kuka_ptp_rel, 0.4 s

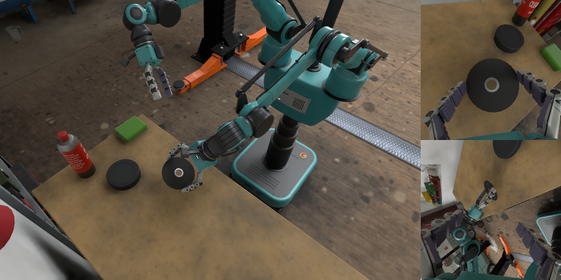R joints 16 44 95 44 86 32, 747 -200 248, 25 65 -71, -67 -41 -62, 116. L joints -9 61 111 28 59 -13, 855 -56 67, 44 -48 -76, -33 -87 36, 110. Torso joints 262. Camera 1133 321 829, -48 -40 -78, -65 76 1

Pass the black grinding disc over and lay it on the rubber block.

R: PTP_REL {A1 0.11, A2 2.85, A3 1.34, A4 3.54, A5 -1.59, A6 5.34}
L: PTP_REL {A1 2.72, A2 1.22, A3 3.02, A4 19.67, A5 0.54, A6 -9.31}
L: GRIP(101.0)
